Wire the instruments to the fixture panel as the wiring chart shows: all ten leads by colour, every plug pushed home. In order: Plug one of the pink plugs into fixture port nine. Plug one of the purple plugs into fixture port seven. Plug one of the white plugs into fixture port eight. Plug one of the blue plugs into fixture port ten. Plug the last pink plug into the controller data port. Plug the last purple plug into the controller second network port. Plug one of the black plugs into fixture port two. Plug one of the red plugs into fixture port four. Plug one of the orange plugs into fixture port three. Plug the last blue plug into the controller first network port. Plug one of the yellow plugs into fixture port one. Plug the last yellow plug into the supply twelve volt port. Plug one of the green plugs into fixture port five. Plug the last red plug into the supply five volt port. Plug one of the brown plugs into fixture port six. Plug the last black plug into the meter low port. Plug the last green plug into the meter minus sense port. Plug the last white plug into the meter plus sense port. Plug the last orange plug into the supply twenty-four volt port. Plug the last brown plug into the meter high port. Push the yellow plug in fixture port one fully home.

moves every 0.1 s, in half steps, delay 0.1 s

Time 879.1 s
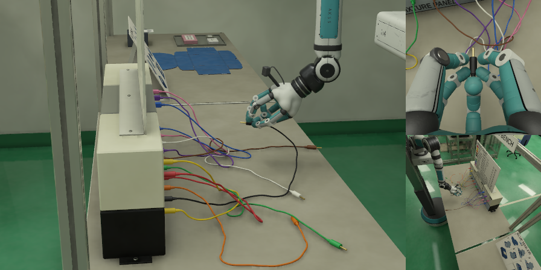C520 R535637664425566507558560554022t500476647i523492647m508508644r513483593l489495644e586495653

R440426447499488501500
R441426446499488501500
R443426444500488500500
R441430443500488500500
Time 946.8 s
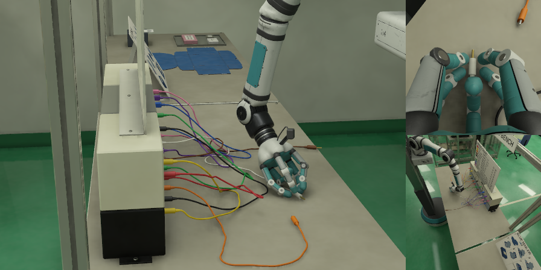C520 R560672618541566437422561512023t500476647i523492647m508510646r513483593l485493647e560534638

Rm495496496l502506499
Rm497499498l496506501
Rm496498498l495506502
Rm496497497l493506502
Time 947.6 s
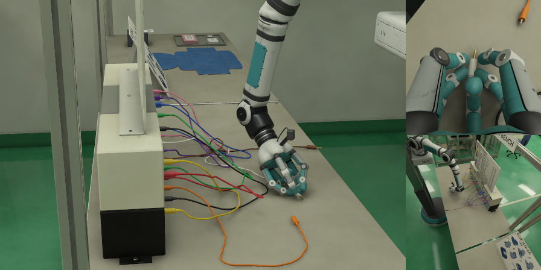C520 R560672618541566437422561512021t500476647i523492647m505508643r513483593l486493646e560535638

Rm498497499l488504504
Rm499498499l487504504
hold
Rm491489491l512508493
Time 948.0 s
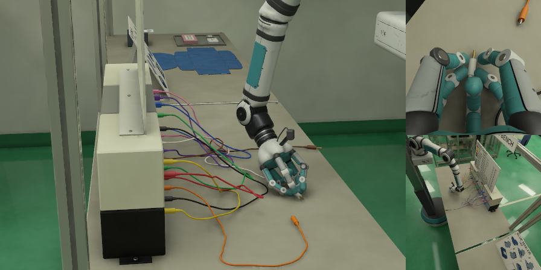C520 R560672618541566437422561512021t500476647i523492647m505508643r513483593l486493646e560535638

Rl513508492
Rm492491492l512508492
Rm492493493l511509493
Rl510509493
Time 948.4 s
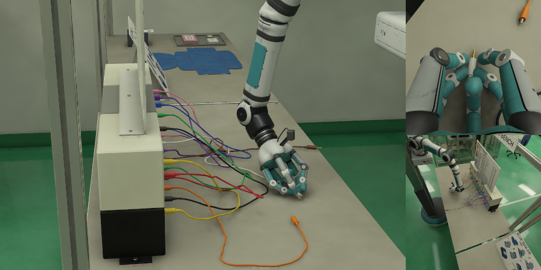C520 R560673618541566437422561512019t500476647i523492647m505505642r513483593l487492645e560535638

hold
hold
Rm492494493
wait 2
R503494497
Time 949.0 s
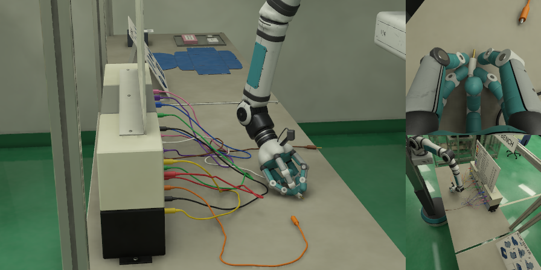C520 R560673618541566437422561512019t500476647i523492647m505505642r513483593l487492645e560535638

R503486497
R501476499
R503468500
R503462500
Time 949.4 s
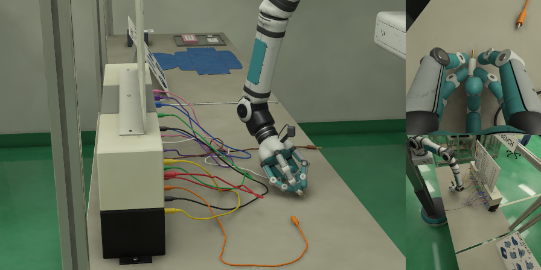C520 R561668617541566437421561512019t500476647i523492647m505505642r513483593l486494646e559530638

R501460499
R501468499
R501478499
hold
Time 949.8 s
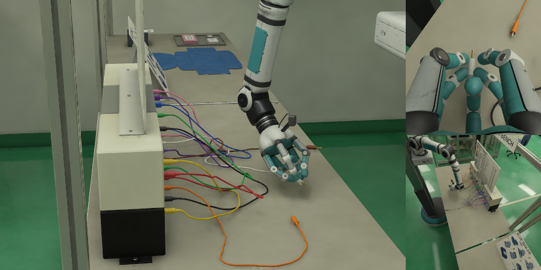C520 R560662617541566437421560513019t500476647i523492647m505505642r513483593l486494646e559523638

hold
hold
R499486501500506500500
R496472504500514500500
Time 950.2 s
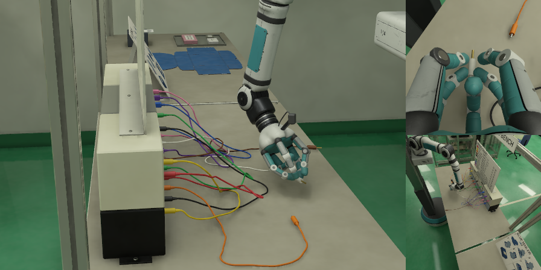C520 R560661618540566436422561514019t500476647i523492647m505505642r513483593l486494646e560522638

R490456507500526500500
R485440510500536500500
R478426515500546500500
R471422519500554500500
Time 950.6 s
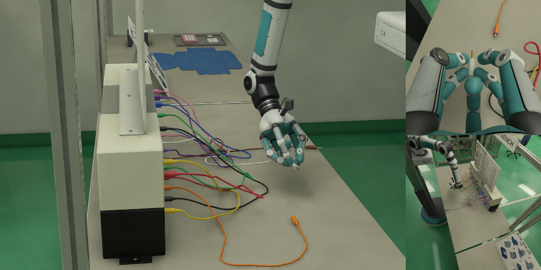C520 R557651619526566429426561530019t500476647i523492647m505505642r513483593l486494646e563514641

R466428525497556500500
R463436531497558500500
R459444535500558500500
R456450538500558500500
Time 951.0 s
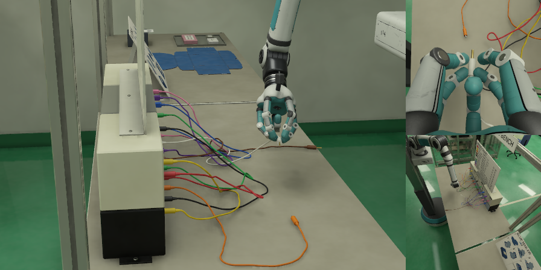C520 R546634627490566426449561561019t500476647i523492647m505505642r513483593l486494646e575497647

R453454536499558501500
R449456534499560501500
R443458532500560500500
R439462531500558500500
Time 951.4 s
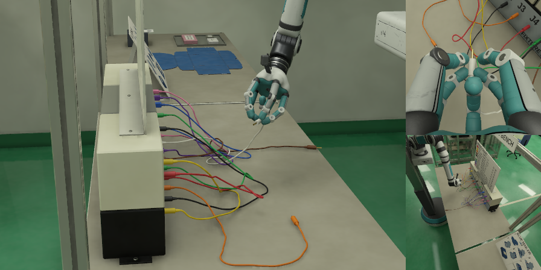C520 R535626634462566435476561575019t500476647i523492647m505505642r513483593l486494646e580490647

R434466526501558501500
R429470524501558501500
R424476520501558501500
R420484516501556501500
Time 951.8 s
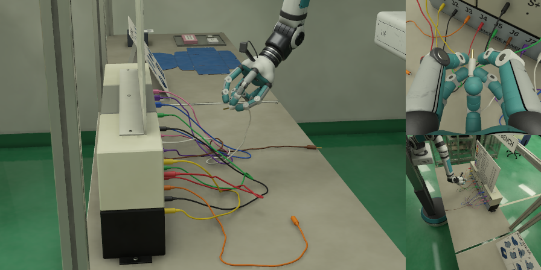C520 R517619641436566460515561578019t500476647i523492647m505505642r513483593l486494646e579481641

R416494514501550501500
R413506512500542503500
R414520507500530503500
R421532503502520504500
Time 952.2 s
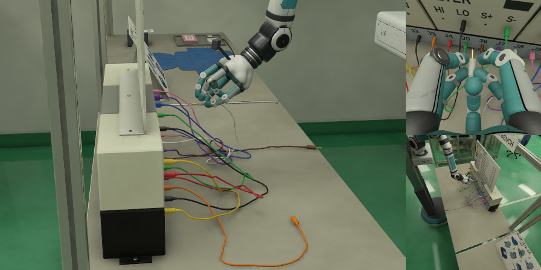C520 R498620645427565482538561569019t500476647i523492647m505505642r513483593l486494646e570483634

R431540501502510504500
R442544498502502504500
R457536496500500503500
R470528494
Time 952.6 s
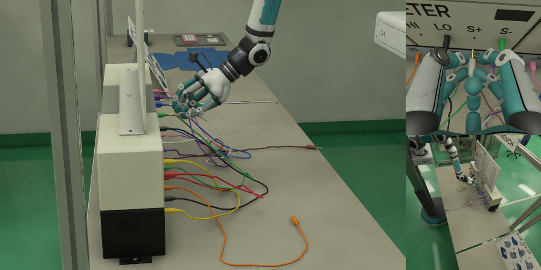C520 R486628645424564485539562568019t500476647i523492647m505505641r513483593l486494646e564492632

R480516495
R490508496
R497502497
hold
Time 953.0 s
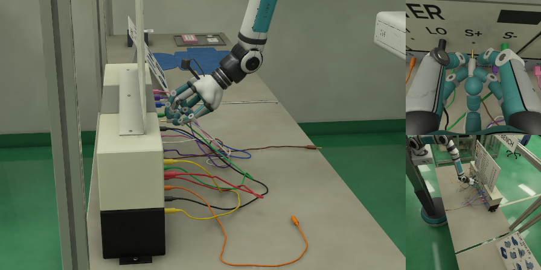C520 R482632645424564485539562568019t500476647i523492647m505505641r513483593l486494646e561497632

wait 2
R499496499501500499500
R493496499501500496500
R489496498501500496500
R487496496501500496500
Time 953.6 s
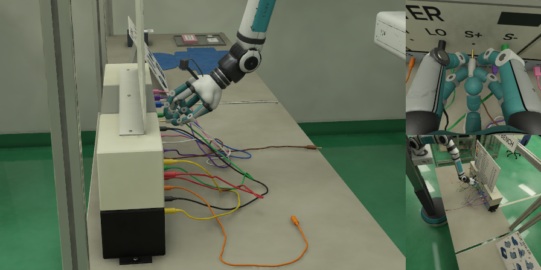C520 R480631645426565486540561568019t500476647i523492647m505505641r513483593l486494646e560497631

R489496498501500496500
R489498498500500497500
R491498497
R496498499
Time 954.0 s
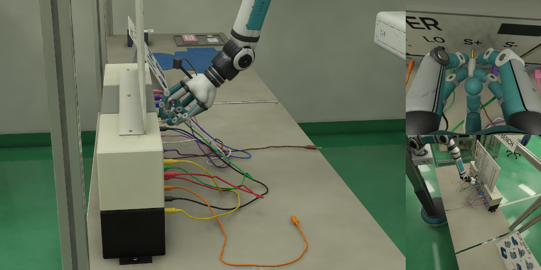C520 R477631644427567486542560568019t500476647i523492647m505505641r513483593l486494646e559497629

hold
R501498499
hold
hold
R500496497
